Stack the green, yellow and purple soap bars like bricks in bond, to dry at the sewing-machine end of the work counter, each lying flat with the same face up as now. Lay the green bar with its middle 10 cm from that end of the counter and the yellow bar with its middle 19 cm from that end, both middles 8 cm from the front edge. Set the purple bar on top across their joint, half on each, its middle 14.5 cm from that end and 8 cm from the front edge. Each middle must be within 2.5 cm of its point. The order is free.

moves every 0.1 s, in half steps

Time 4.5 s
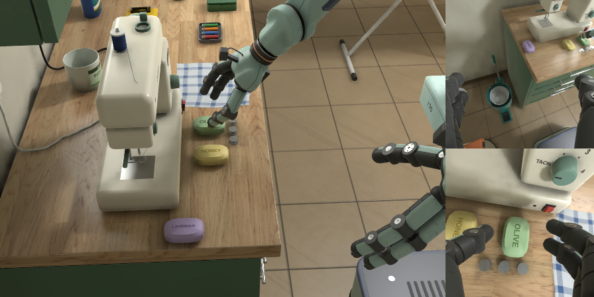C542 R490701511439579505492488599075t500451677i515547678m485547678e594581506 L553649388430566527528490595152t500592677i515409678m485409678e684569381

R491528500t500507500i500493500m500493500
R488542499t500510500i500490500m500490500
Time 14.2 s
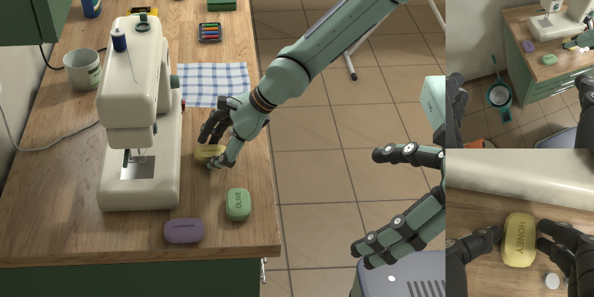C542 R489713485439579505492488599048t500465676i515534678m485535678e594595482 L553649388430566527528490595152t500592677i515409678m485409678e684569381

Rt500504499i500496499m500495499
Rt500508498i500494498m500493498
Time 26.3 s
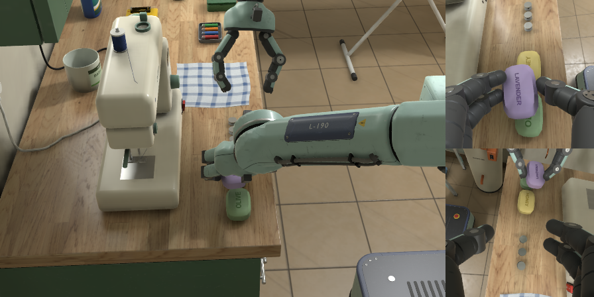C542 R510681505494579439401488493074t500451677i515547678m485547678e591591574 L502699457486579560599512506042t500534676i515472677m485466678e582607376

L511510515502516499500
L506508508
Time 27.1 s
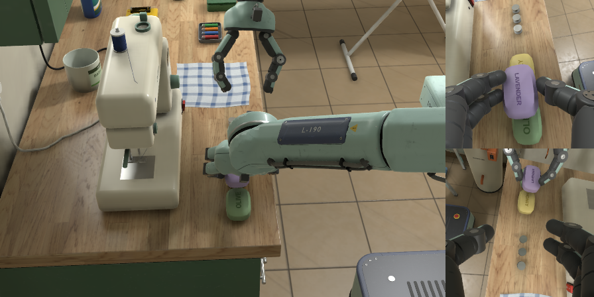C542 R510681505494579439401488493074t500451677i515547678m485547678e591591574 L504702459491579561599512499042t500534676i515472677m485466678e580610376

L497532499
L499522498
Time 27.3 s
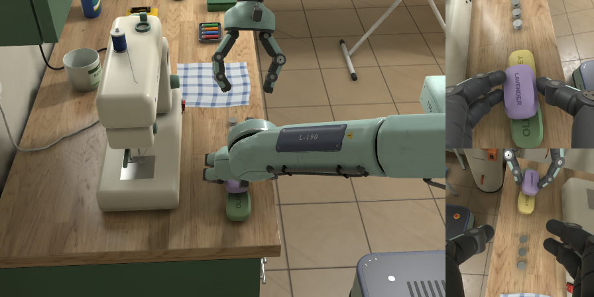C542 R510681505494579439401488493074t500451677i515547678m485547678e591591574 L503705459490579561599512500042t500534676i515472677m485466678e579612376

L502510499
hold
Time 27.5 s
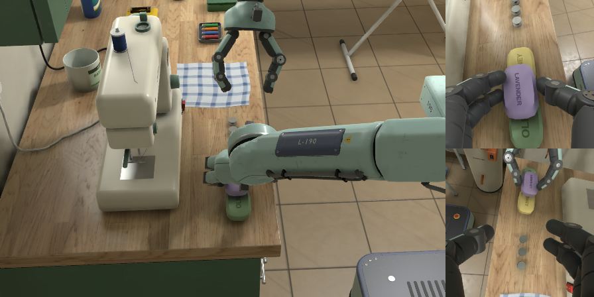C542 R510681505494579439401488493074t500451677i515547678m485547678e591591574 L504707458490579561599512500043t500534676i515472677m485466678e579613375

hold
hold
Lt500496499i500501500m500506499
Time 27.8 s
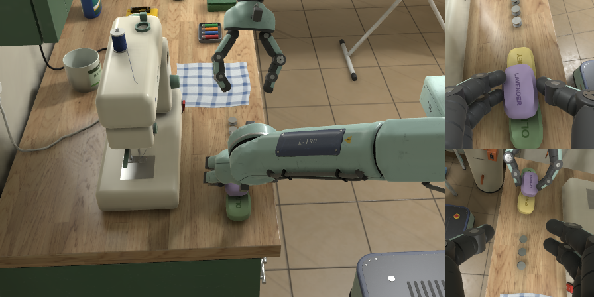C542 R510681505494579439401488493074t500451677i515547678m485547678e591591574 L504707459490579561599512500043t500534676i515472677m485466678e579612375

Lt500499500i500500501m500501500
Lt500501500i500499500m500499500
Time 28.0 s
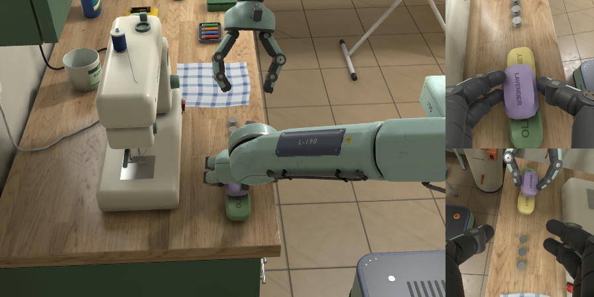C542 R510681505494579439401488493074t500451677i515547678m485547678e591591574 L504707458490579561599512500044t500535676i515472677m485465678e579612375

L500496500
L500486500t500501500i500498500m500499500
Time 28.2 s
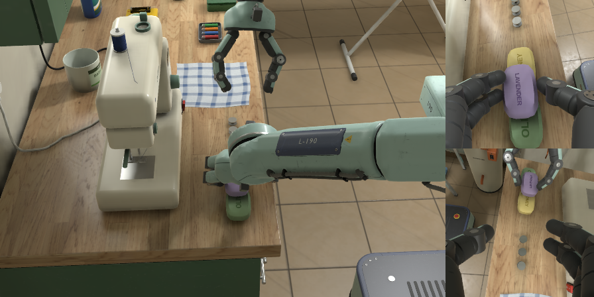C542 R510681505494579439401488493074t500451677i515547678m485547678e591591574 L504706458490579561599512500046t500536676i515471677m485464678e579612375

L500474500t500501500i500498500m500499500
L499452498t500505500i500494500m500495500
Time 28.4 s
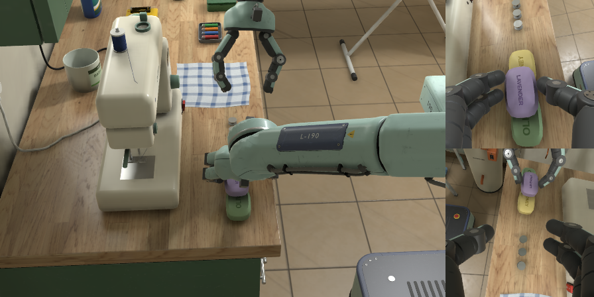C542 R510681505494579439401488493074t500451677i515547678m485547678e591591574 L504704458490579561599512500046t500536676i515470677m485464678e580611376

L500432496t500509500i500488501m500492500
L500414485t500511500i500485501m500490500
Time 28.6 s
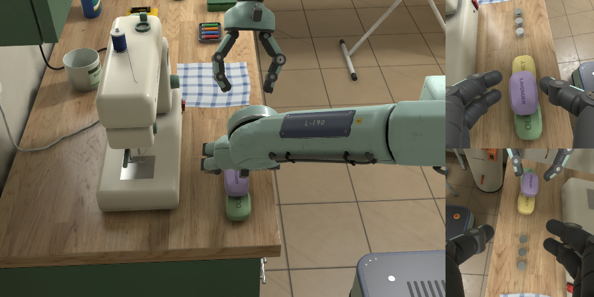C542 R510681505494579439401488493074t500451677i515547678m485547678e591591574 L504695458490579561599512500058t500541676i515463677m485459678e582607376

L502406475t500512500i500485501m500489500
L502410471t500512500i500486500m500488499
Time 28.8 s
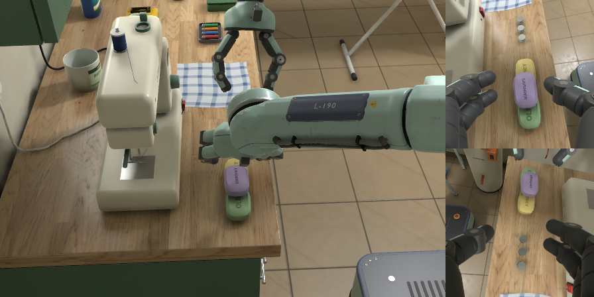C542 R510681505494579439401488493074t500451677i515547678m485547678e591591574 L504685454490579561599513500072t500548676i515454678m485453679e586602376

L502422471t500512500i500487500m500488499
L500442476t500509500i500490500m500491500
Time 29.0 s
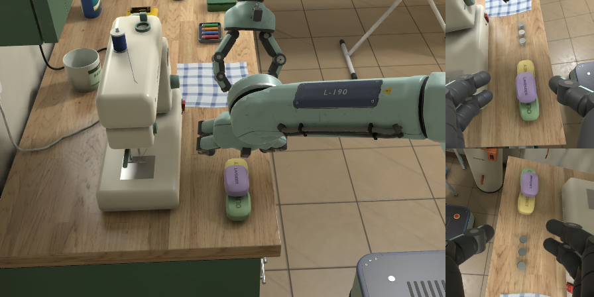C542 R510681505494579439401488493074t500451677i515547678m485547678e591591574 L504677451490579561599513500087t500556676i515447678m485446678e589599376

L501460482
L500480491
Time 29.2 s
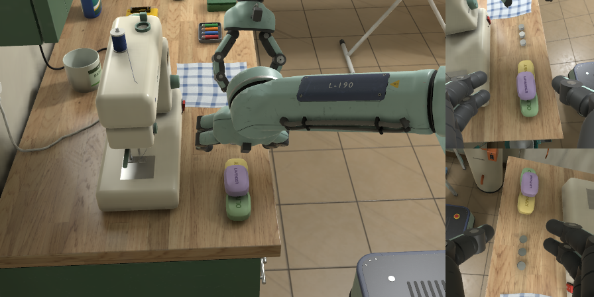C542 R510681505494579439401488493074t500451677i515547678m485547678e591591574 L504674450490579561599512500093t500559676i515443678m485443678e591597375

hold
L500500500
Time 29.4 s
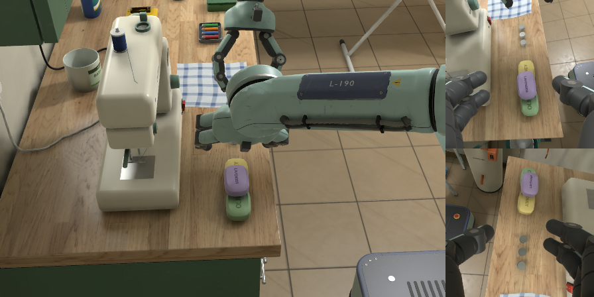C542 R510681505494579439401488493074t500451677i515547678m485547678e591591574 L504673450490579561599512500094t500559676i515443678m485443678e591597375

hold
hold
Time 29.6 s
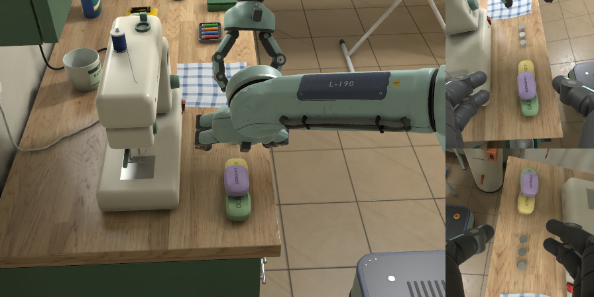C542 R510681505494579439401488493074t500451677i515547678m485547678e591591574 L504673450490579561599512500094t500559676i515443678m485442678e591597375

hold
hold
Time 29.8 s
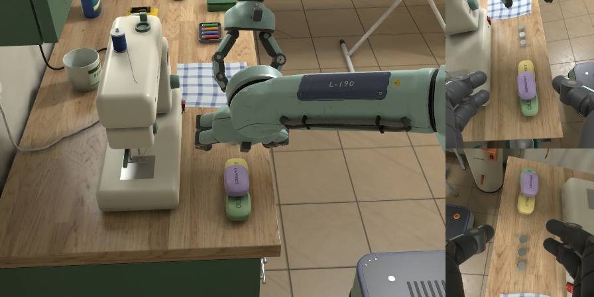C542 R510681505494579439401488493074t500451677i515547678m485547678e591591574 L504673450490579561599512500094t500559676i515443678m485442678e591597375

hold
hold
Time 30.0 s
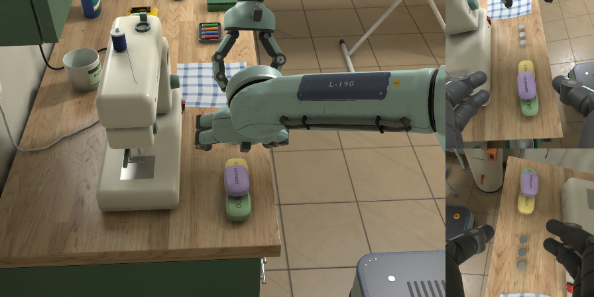C542 R510681505494579439401488493074t500451677i515547678m485547678e591591574 L504673450490579561599512500094t500559676i515443678m485442678e591597375

done
